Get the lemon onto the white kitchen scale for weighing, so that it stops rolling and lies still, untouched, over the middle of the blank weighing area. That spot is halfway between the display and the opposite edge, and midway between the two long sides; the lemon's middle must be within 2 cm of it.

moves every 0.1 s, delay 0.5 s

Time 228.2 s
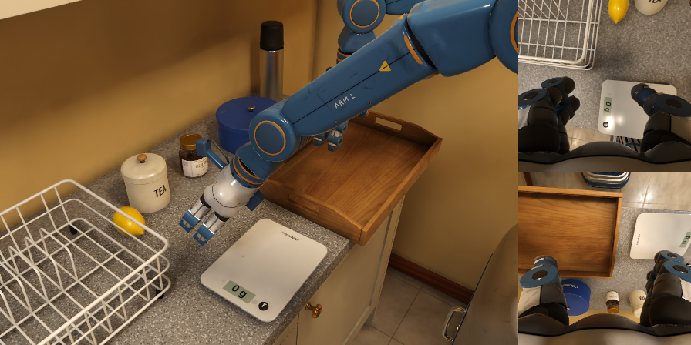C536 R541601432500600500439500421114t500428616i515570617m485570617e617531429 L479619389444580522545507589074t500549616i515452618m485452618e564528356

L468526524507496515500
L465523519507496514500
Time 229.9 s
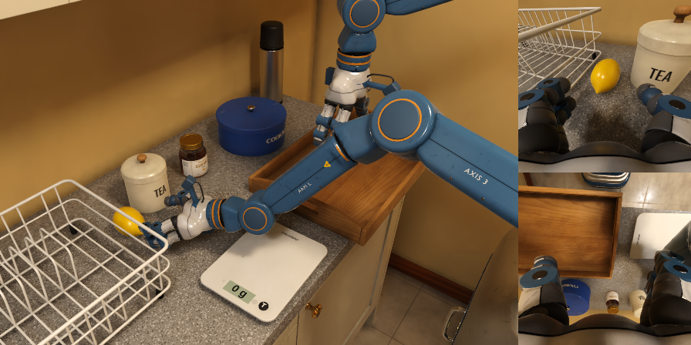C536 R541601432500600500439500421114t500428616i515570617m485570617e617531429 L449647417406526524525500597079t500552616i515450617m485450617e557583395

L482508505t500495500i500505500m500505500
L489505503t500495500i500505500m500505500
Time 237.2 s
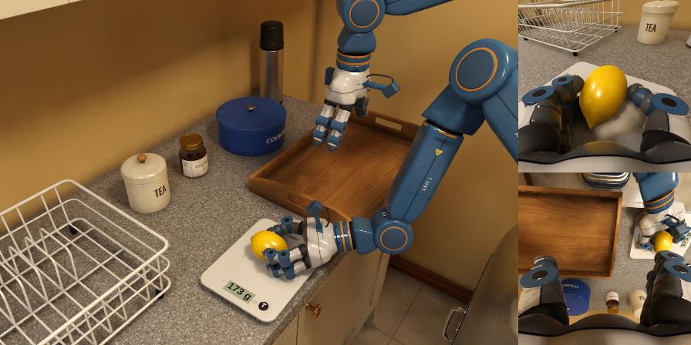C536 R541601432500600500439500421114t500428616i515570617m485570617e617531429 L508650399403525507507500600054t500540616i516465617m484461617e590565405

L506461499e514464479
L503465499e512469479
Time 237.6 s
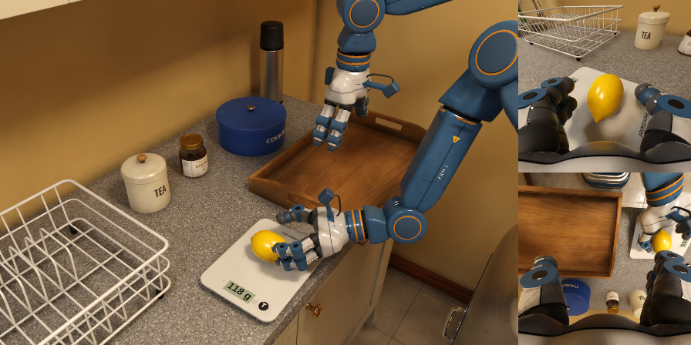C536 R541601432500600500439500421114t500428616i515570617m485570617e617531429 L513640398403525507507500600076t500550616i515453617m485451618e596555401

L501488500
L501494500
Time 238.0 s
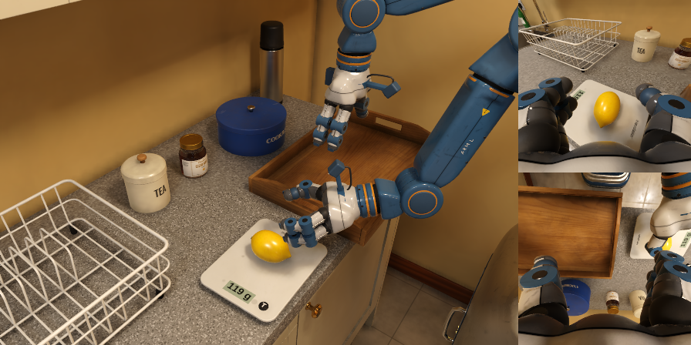C536 R541601432500600500439500421114t500428616i515570617m485570617e617531429 L515625398403525507507500600076t500550616i515452617m485451618e601542392

hold
hold
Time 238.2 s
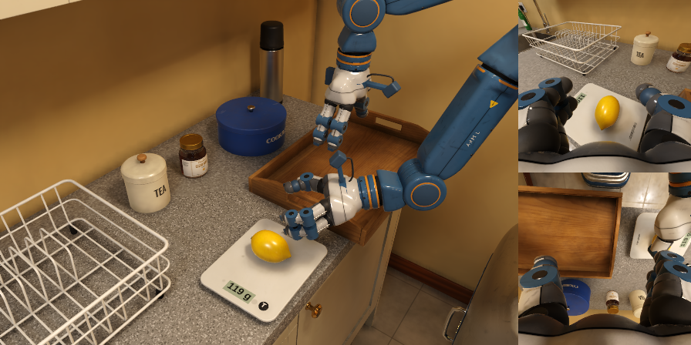C536 R541601432500600500439500421114t500428616i515570617m485570617e617531429 L515622398403525507507500600076t500550616i515452617m485451618e602539391

hold
hold
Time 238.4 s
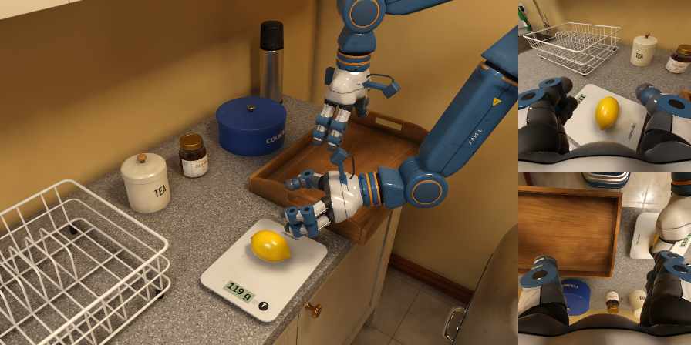C536 R541601432500600500439500421114t500428616i515570617m485570617e617531429 L515622398403525507507500600076t500550616i515452617m485451618e602539390

hold
hold
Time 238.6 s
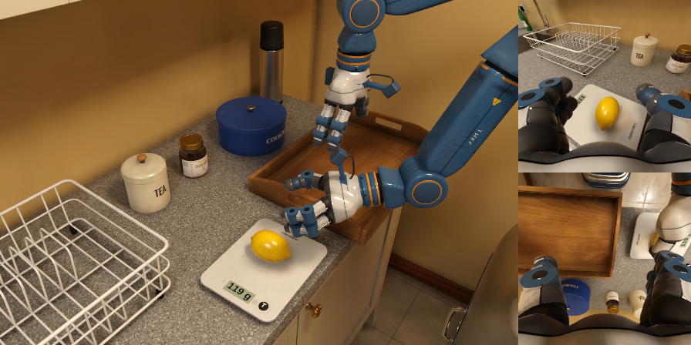C536 R541601432500600500439500421114t500428616i515570617m485570617e617531429 L515622398403525507507500600076t500550616i515452617m485451618e602539390

hold
hold
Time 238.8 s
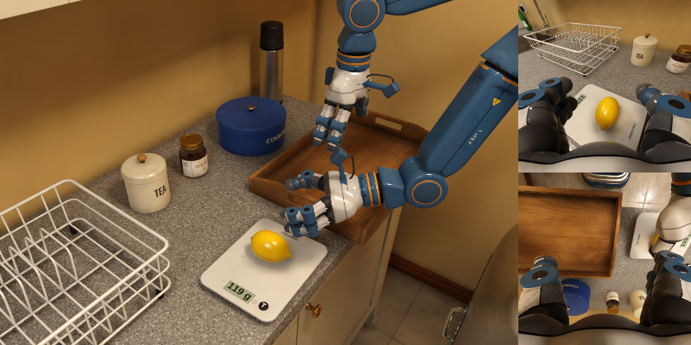C536 R541601432500600500439500421114t500428616i515570617m485570617e617531429 L515622398403525507507500600076t500550616i515452617m485451618e602539390

hold
hold
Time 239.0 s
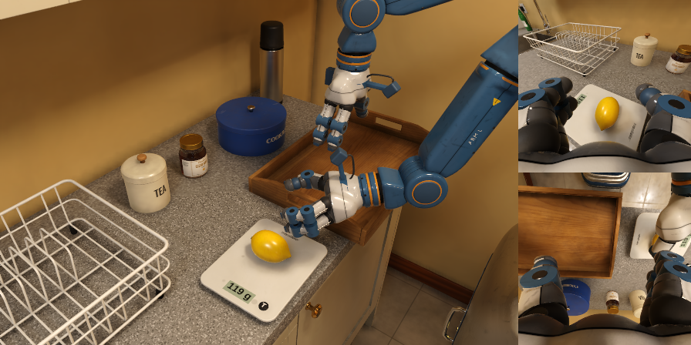C536 R541601432500600500439500421114t500428616i515570617m485570617e617531429 L515622398403525507507500600076t500550616i515452617m485451618e602539390

done
